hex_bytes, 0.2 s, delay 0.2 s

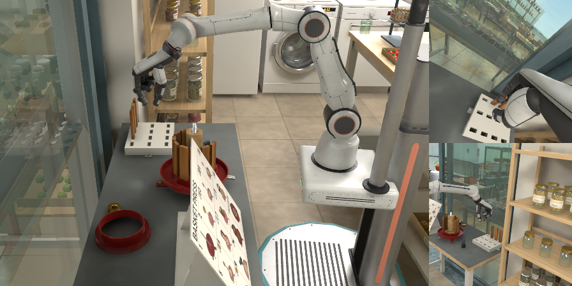R -214 663 1471, 2 100 0, -100 2 8, 7, tips 21 46 176, 23 87 178, 8 62 105, -14 57 94, -30 55 85. Base. Camera 870, 1 49 87, 100 -2 0

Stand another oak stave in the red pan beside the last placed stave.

7399408548237F978EF228008008008108018017F17FE800800800800800800800800800800
